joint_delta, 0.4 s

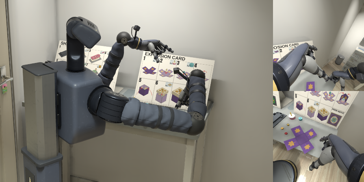R joints 71 32 -58 83 82 -79 24, 584 -83 122, -36 23 -90, 84 50 -21, 72, tips 15 -12 123, 15 106 124, 6 44 74, -10 40 66, -21 39 60. L joints 56 10 -11 107 39 -85 57, 617 66 344, 26 -78 -57, -96 -14 -24, 72, tips 15 12 123, 15 -106 124, 6 -43 75, -10 -40 66, -21 -39 60. Torso joints 652. Base. Camera -809 -1343 921, 62 70 -36, 76 -65 4

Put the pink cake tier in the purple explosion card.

R501500500500500499500499t500500500i500500500m500500501r500500501l501500500 L481692376494565564531500t500500500i500500500m500500500r500500500l500500500 B500500500
